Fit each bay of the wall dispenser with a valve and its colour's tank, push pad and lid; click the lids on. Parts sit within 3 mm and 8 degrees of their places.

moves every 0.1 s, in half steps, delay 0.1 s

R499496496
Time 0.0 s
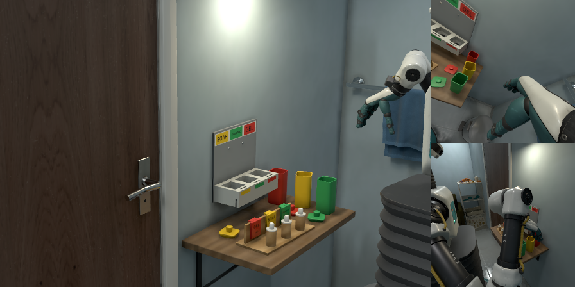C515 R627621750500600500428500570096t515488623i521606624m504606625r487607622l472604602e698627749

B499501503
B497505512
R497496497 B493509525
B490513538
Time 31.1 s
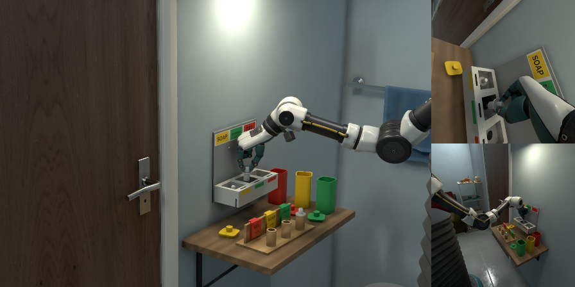C515 R526646722491594531401496484001t515536624i516559625m506545563r490543556l478542551e626613682

R501532499
R503532497
R501528496
R501520496
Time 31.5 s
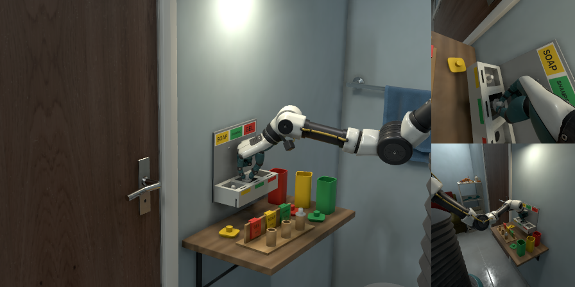C515 R526654723491595531401496484001t515536624i516559625m506545563r490543556l478542551e626615680

R503510497
R501502499
R501498499
hold
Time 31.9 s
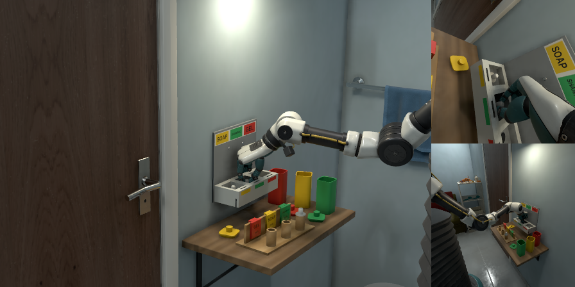C515 R526657722491594531401496484001t515536624i516559625m506545563r490543556l478542551e626615680

hold
R503496497t501507498i501493498
R503494497t501500500i500499500
Rt500498500i500502500
R501492499t500496500i500504500
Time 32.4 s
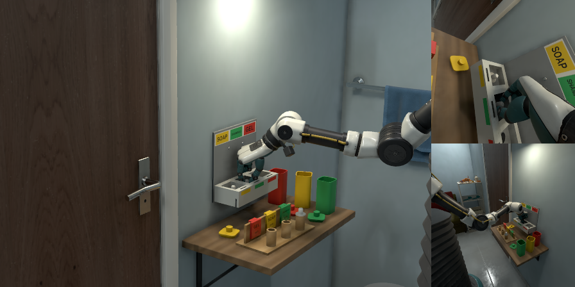C515 R526657722491594531401496484003t515535624i516560626m506545563r490543556l478542551e626615680

R501474499t500490500i500509500m500500502r500499502l500499501
R503454497i499508500m500497504r500500504l501497503
R514456489500502500500t500494500i499505500m500500505r500499504l501498505
R532470475m500500506r500497504l500499503
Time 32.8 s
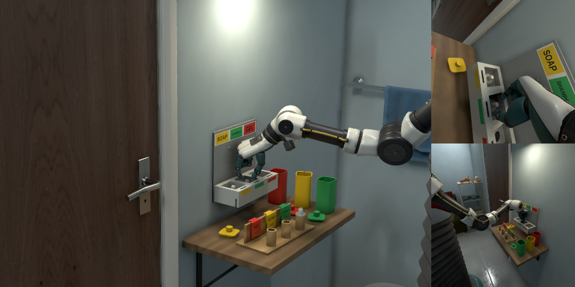C515 R526651722490594531401495484015t515525624i515569625m506543566r490542559l479539553e626614681

R555488459500504497500m500500503r500498504l500500502
R575500445501504496500m500498504r500499505l500500502
R586514437500504497500i500499500m500499504
R587522435501504499500m500500502l501500502
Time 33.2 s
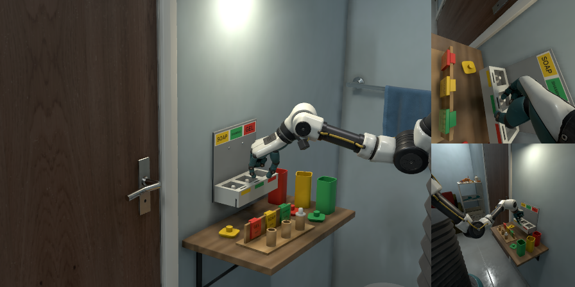C515 R538650714493594532401497486016t515525624i515569626m507542571r490540565l478539557e637620681

R585530435500504497500m500501502
R582532438500504497500l500500502
R576532441500506497500l500500502
R567532449501506496500
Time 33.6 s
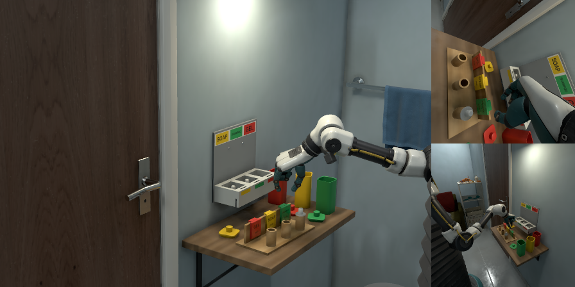C515 R558657699495594533400498490017t515524624i515569626m507543573r490540566l479539559e660629673

R544532465
R522532482500502497500
R504520493
hold
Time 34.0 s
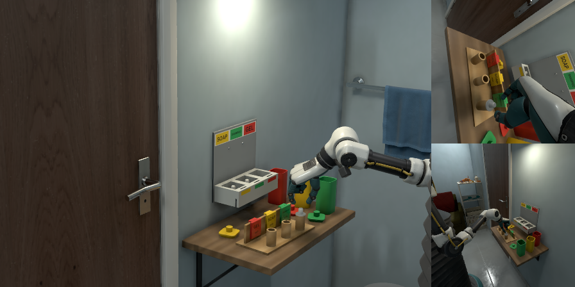C515 R564663695497594533400500492017t515524624i515569626m507543574r490540566l479539560e665631667

R499498499
hold
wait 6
R499498499
hold
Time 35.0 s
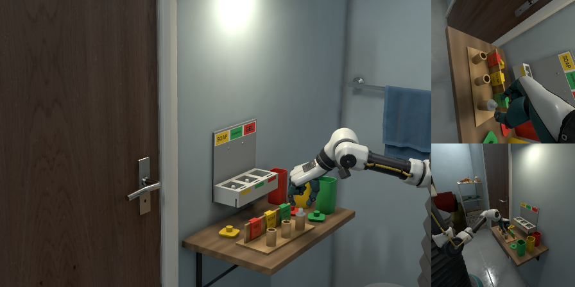C515 R564664695498594533400500492017t515524624i515569626m507543574r490540566l479539560e665631667

R499498499
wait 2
R499508499t500505500i500494500
R499518499
R501524499t500505500i500494500
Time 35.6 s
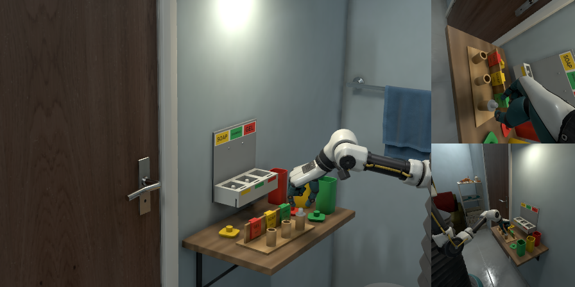C515 R564665695498594533400500492013t515527624i515566626m507543574r490540566l479539560e665631667

R501520499t500504500i501494500
R500512497t500504500i501494500
Rt500504500i501494500
Rt500504500i501494500
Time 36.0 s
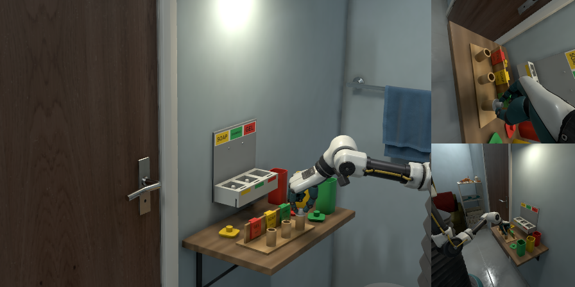C515 R564669695498594533400500492004t515532625i516559626m507543574r490540566l479539560e666632666

Rt500503499i500496498
Rt501509497i501491496m500500498r500500498l500500498
R500494500t501514495i502487494m500500497r500500497l501500497
R500476500t501515495i502487495m500500497r500500497
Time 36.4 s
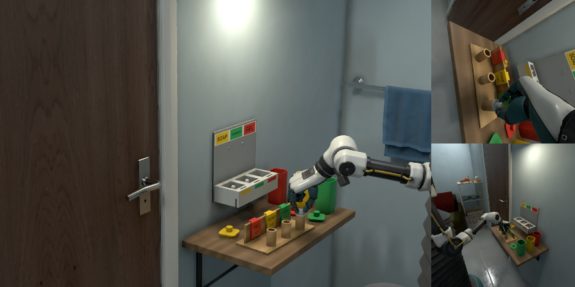C515 R564669695498594533400500492002t515533624i516557625m507543572r490540564l479539558e666632666

R500456497t502514495m500500497r500500497l501501497
R500444497i502487495m500500497r500500497
R497442503501500501500t502514496m500500497r500500497l500500498
R487448518501498501500m500500497r500500497l500500498
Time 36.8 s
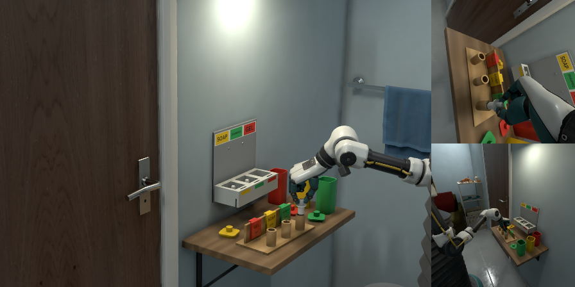C515 R564659695497594534400500492002t515533624i516556625m507543568r490540561l479540555e665631669

R475452535
R464452557499496501500m500500497r500501497l500501498
R455448574500496503500
R452446580500496503500
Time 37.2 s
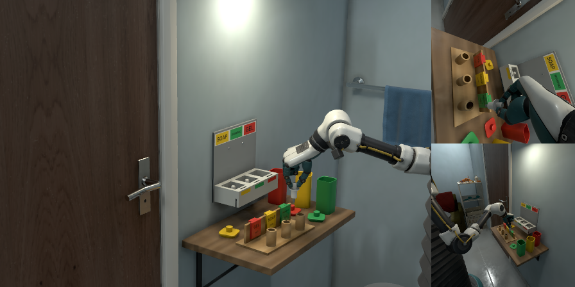C515 R557649707495594533401499490002t515533624i516556625m507544565r490541557l479541552e658625682

R450444578500496503500m500501498r499501499l500501499
R449448577500496503500
R448456578500496503500
R445472581500496503500r500502499
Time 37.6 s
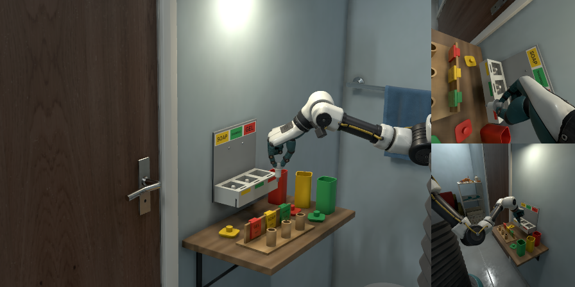C515 R547641721493594533401497487002t515533624i516557625m507545563r490542557l478541552e650618692

R446486580501496504500
R459504559501496504500
R474518536
R490530515501498501500
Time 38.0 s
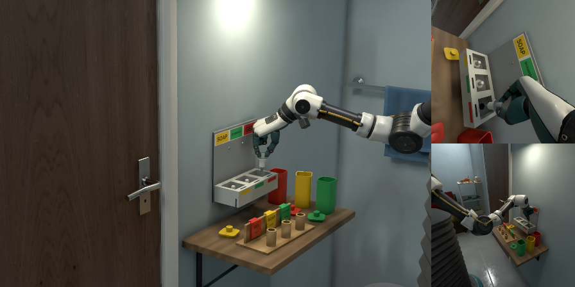C515 R536640737490594532401495484002t515533624i516557625m507545563r490543556l478542551e636610696

R497532503
R503522497
hold
hold
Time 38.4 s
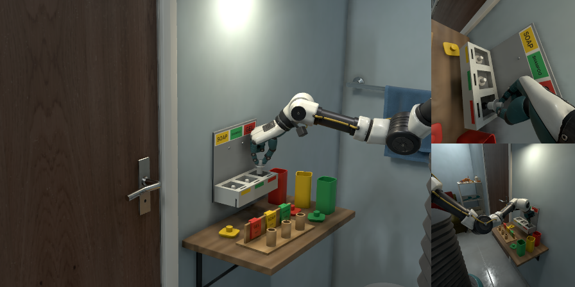C515 R536646738490594533401495484002t515533624i516556625m507545563r490543556l478542551e636611694

hold
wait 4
R503496497t503514495
hold
R503494497
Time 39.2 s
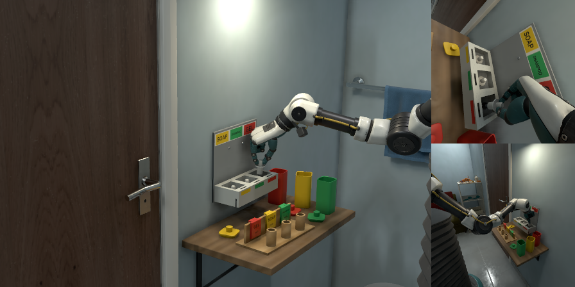C515 R536646738490594533401495484002t515534624i516557625m507545563r490543556l478542551e636611694

hold
hold
hold
R500508497501500496500
R497520497503500492500
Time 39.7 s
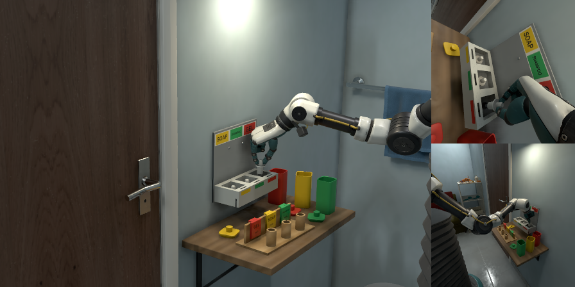C515 R536645738490594533401495484002t515533624i516557625m507545563r490543556l478542551e635611694

R497530494
R499530496
R503532497
R504526499
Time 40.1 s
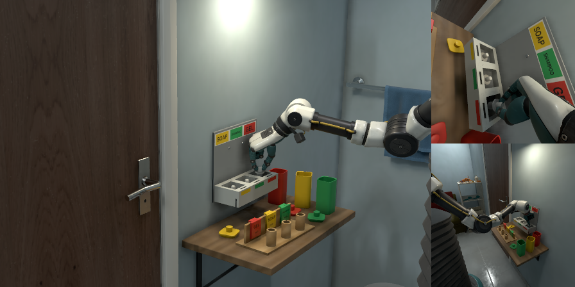C515 R536652737494594534401499484002t515533624i516557625m507545563r490543556l478542551e633612691

R503520497
R503512497
hold
hold
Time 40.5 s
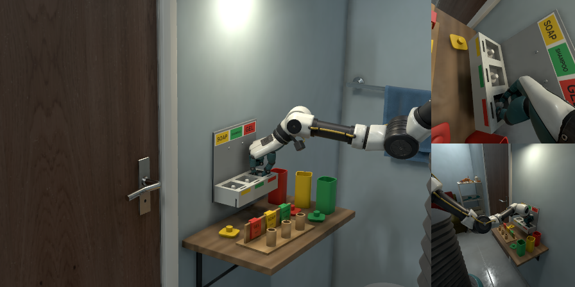C515 R536657737493594534401499484002t515533624i516557625m507545563r490543556l478542551e633613690

hold
Rt502511497i502490497
R501494499t501504499i501497499
Rt500499500i500501500
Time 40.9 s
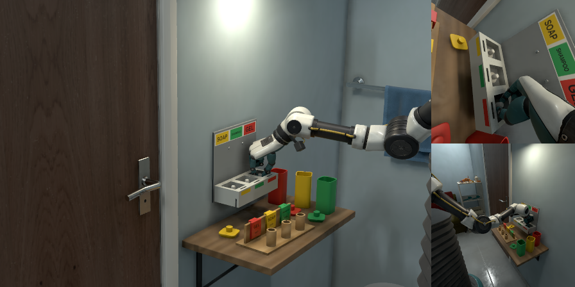C515 R536657737493594534401499484002t515534624i516557625m507545563r490543556l478542551e633613690

R501490499t500497500i499503500
R503474497t500495500i499504500
R501456496t500488500i499514499m500500502r500498504l500499502
R503458492501508501500t500492500i500511500m500499507r500499503l501498506
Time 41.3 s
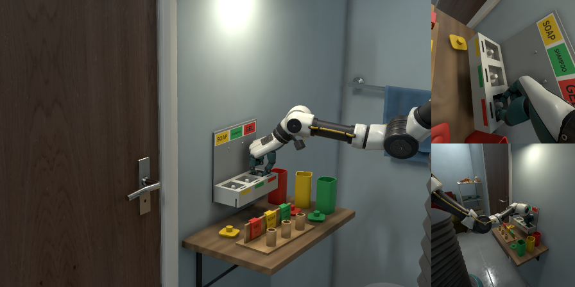C515 R536655737494594534401499484007t515530624i516560625m507545563r490543556l478542551e633612691

R505470482500516503500m500499505r500498507l500499504
R509484455499526504500i500502500m499500506r500500504
R513488430498532507500m499500505r500500504l500500502
R517496406498536507500r500500502
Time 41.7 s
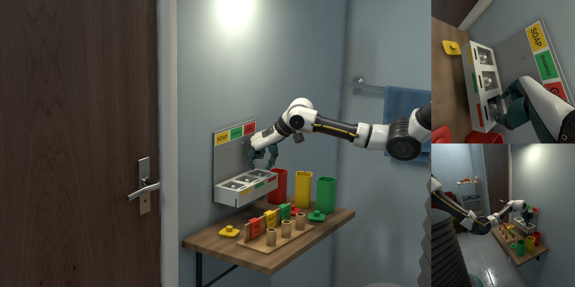C515 R537649733495594534400497494020t515522624i516571625m507544569r490541562l478540556e635615689

R518502394500538508500r500500502
R513512390500540508500m500500501l500500501
R509522397500540508500m500500501r500499501l501500501
R505532401501538507500r500499501
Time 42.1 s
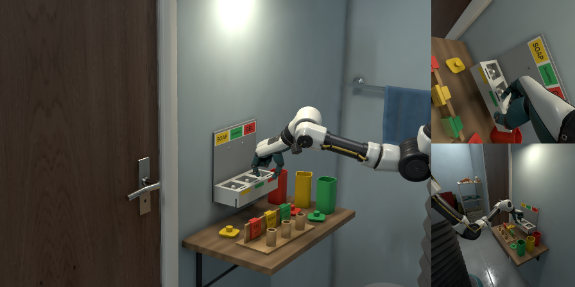C515 R540651710499594534404490525020t515522624i515572625m506543573r490541565l478540558e638627665

R503542405501538507500r500499501l501500501
R501544421503538509500l500499501
R500542442504534507500
R499536467503522506500
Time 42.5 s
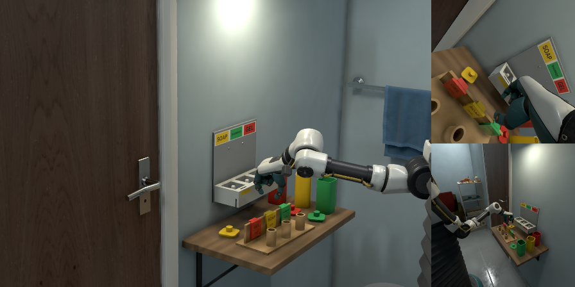C515 R541658694503594534413485548020t515522624i515572625m506543574r490540566l479539559e637629649

R500528486501512501500
R503514497501506501500
R501502499
R501498499500500500500
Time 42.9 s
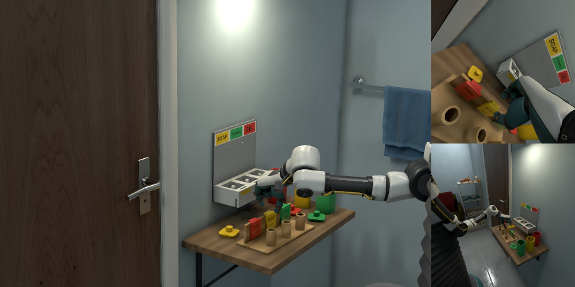C515 R541665690504594535420482557020t515522624i515572625m506543574r490540566l478539559e637629644

hold
hold
hold
hold
R501496501
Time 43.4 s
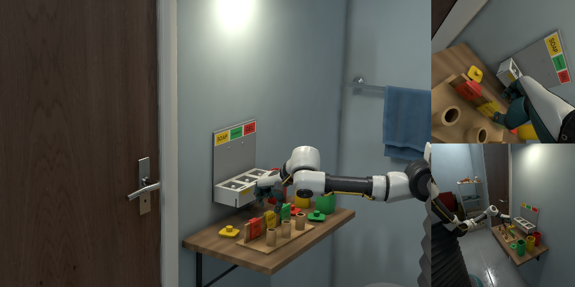C515 R541665689505594535420483557020t515522624i515572625m506543574r490540566l478539559e636629644

hold
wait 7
R501496496
hold
hold
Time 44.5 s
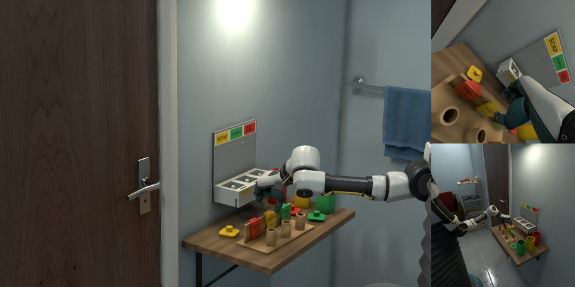C515 R541665690505594535420483557020t515522624i515572625m506543574r490540566l478539559e636629644

R501498499
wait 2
R501506499500504500500t500504500i500496500
R501516499499506501500
R501520499
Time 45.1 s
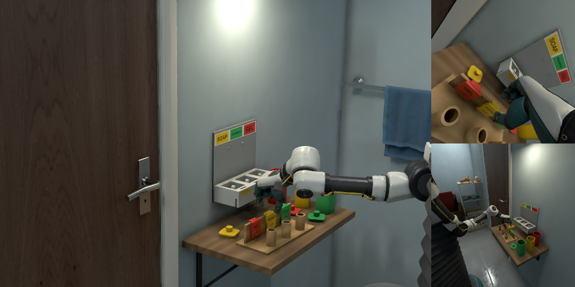C515 R541666690505594535420483558019t515523624i515571625m506543574r490540566l478539559e636629644

R501518499t500503500i500496500
R503510497t500503500
Ri500496500
Rt500503500i500496500
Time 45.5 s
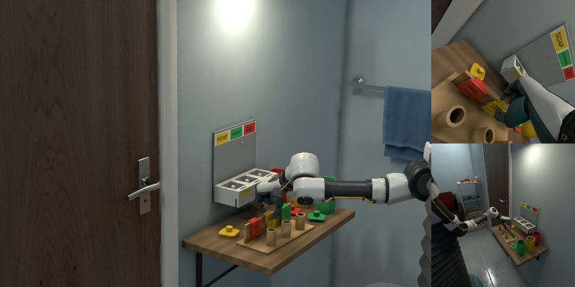C515 R541670690505594534421483559013t515527624i516566625m506543574r490540566l478539559e636629644

R501496499t500503500i500496500
Rt500503500i500496500
R501492499t500503500i500495500
R501474499t500508498i501492497
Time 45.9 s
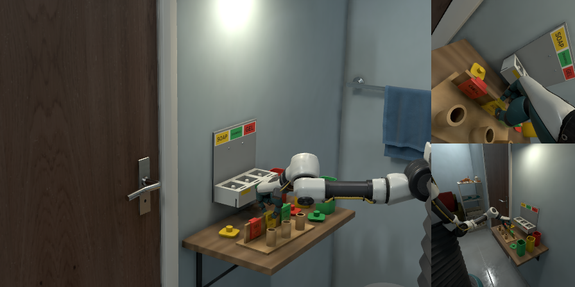C515 R541670690505594534421483559008t515530624i516562626m506543574r490540566l478539559e636629644

R500454497t502525490i504476489m500500497r500501498l501501498
R499442499t505540479i508463478r500500497
R496440501t506542477i509461476m500500497r500500497l501500497
R480444514499498499500t506542477i509460476m500500497r500500497l500500498
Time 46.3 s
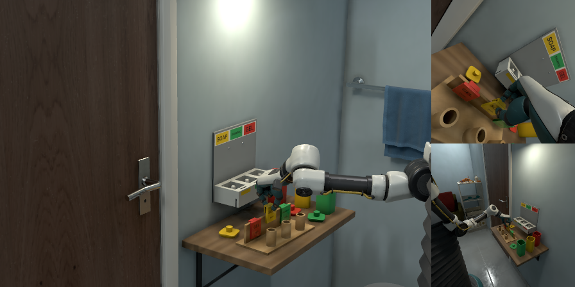C515 R541663690505594534421483559005t515532624i516560625m506544572r490540564l479540558e636628644

R461450526497498497500i509460475m500500497r500500497l500500498
R446448536496498496500m500500497r500500497l500500498
R440448539494496497500m500500497r500500497l501501498
R447464534
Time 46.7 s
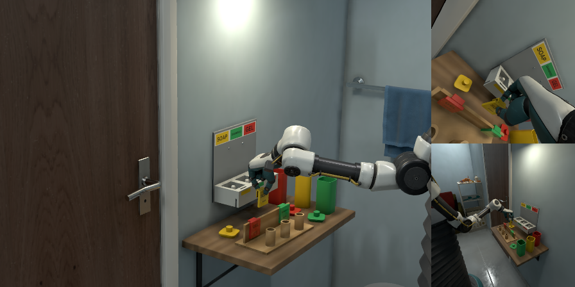C515 R532651696507595532420486558004t515533623i516561625m506544568r490540560l479540555e623622650

R461484526m500500497r500501497l500501498
R480494514500500500500
Rm500500497l500500498
R501496499
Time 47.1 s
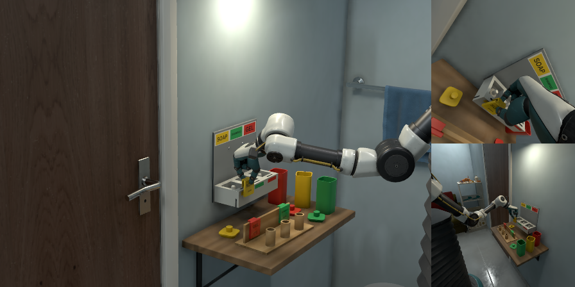C515 R525648701507595530419487558004t515533623i516561625m506544565r491541558l479541553e618618653

Rm500501498r499501499l500501499
hold
hold
Rr500502499
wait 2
R499500499499496499500
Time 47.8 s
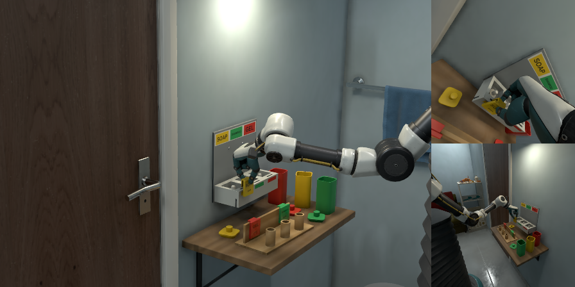C515 R525648701507595531419487558004t515533623i516561625m506545562r490543556l478542551e618618653

R496502499497494500500
R497502500
R499504499
R501510499
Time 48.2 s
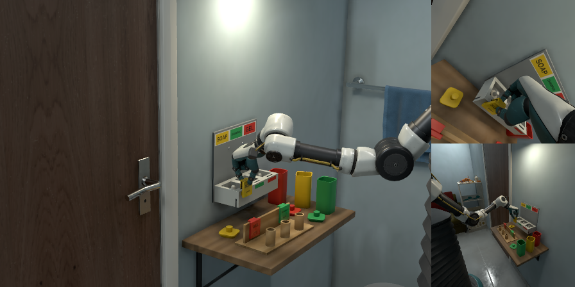C515 R524649701506595529418488556004t515533623i516561625m506545562r490543556l478542551e618618654

R501512496
R503514497
R503512497
R501506499
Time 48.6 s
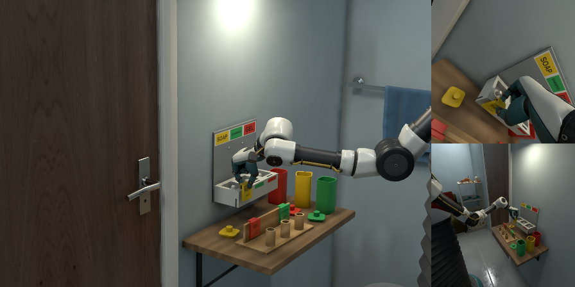C515 R524652701506595529418488556004t515533623i516561625m506545562r490543556l478542551e618618654

hold
hold
R501502499t504532485i507468483
Rt501512496i502488496
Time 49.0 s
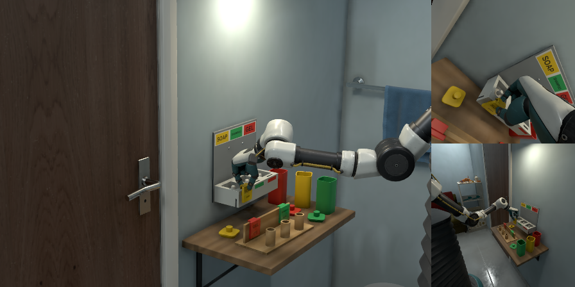C515 R524653701506595530418488556005t515533623i516560625m506545562r490543556l478542551e618618654

R503504497t500499500i500501500
R503500497t500498500i500504500
R501484496t500497499i500506500
R502468490t500491500i500511501m500499505r500498504l501498502
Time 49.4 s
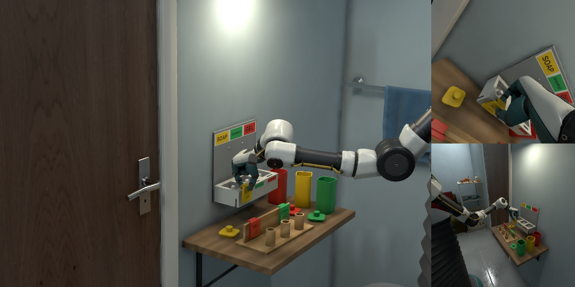C515 R524653701506595530418488556009t515530624i516563625m506545562r490543556l478542551e618618654

R502468468503502500500m500499506l501497503
R507488444504504501500t500495501i500504500m500500506r500498507l500498505
R514514420504504501500m500500506r500500504
R519536410504504501500m500500505r500500502l500499503
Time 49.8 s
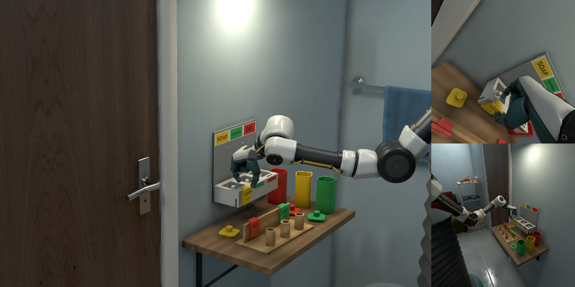C515 R524649693506595531419486557021t515522624i516572625m506544569r490541562l478539555e619619646

R521552413506504503500m500500504r500500502l501500502
R521558424506504503500
R518554449m500500501r500500502l501500502
R509542475501502501500r500500502l500500502
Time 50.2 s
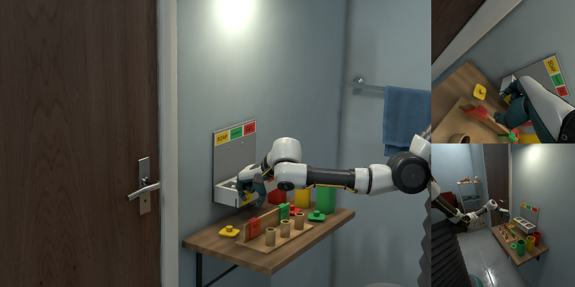C515 R528659678505594534421484559021t515522624i516572625m506544574r490541564l479539558e624622637

R504524490
R501506496
hold
hold
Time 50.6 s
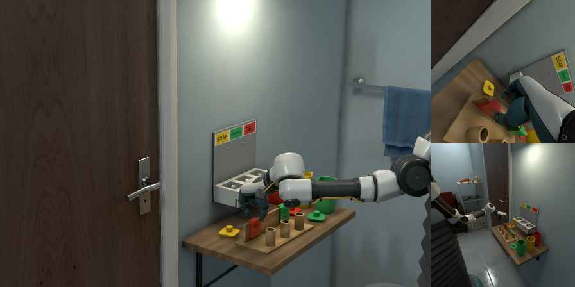C515 R529665675505594534421483559021t515522624i516572625m506544574r490541566l479539560e625623635

hold
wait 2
R500506503t500505500i499497500
R499516504
R500518503t500505500i500496500
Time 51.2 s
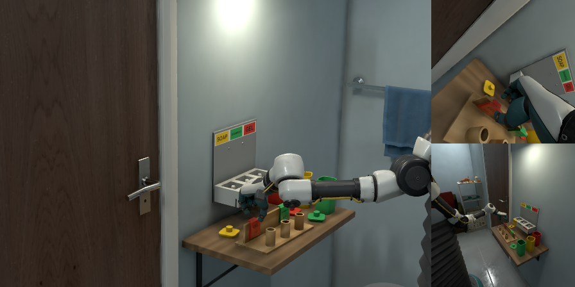C515 R529667675506594534421483559016t515526624i515570625m506544574r490541566l479539560e625623636

R500514500t500504500i500496500
R501508499t500504500i500496500
Rt500504500i500496500
Rt500504500i500496500
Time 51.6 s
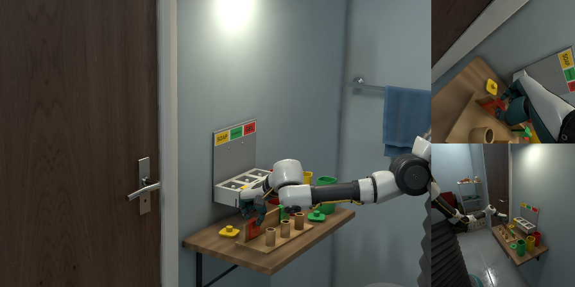C515 R529670676505594534421483559010t515530624i515566625m506544574r490541566l479539560e625622636

Rt500499500i500496500
Ri501496500
R501492499t500510498i501492498
R503474497t503529489i504477490m500500498r500500498l500501498
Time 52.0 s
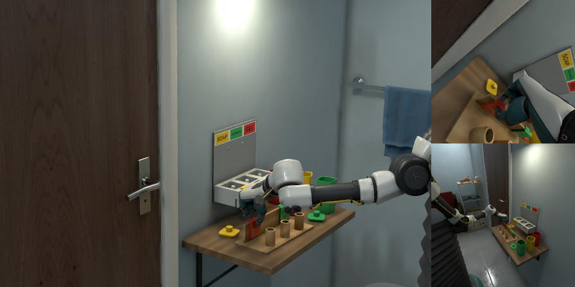C515 R529670676505594534421483559008t515530625i516561625m506544574r490541566l479539560e625622636

R503452497t505542478i507464480m500500497r500500497l501500497
R503442500t507544475i509461476m500500497l501500497
R504442507t506543475i509460475m500500497r500500497l501501497
R514454531m500500497r500500497l501500497
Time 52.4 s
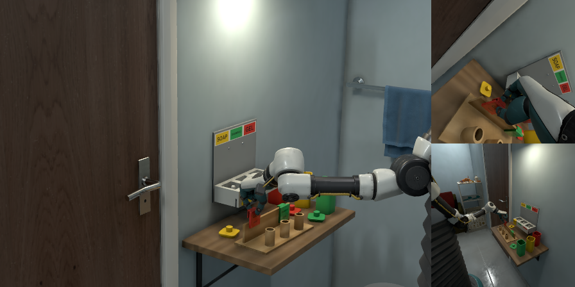C515 R529660676505594534421483559003t515535624i515562625m506544570r490541562l479539556e625622635

R524466560499498499500t506542476m500500497l500500498
R535478586t506540477i509458474m500500497r500500497l500500498
R541478600499498499500
R543476605m500500497r500501497l500501498
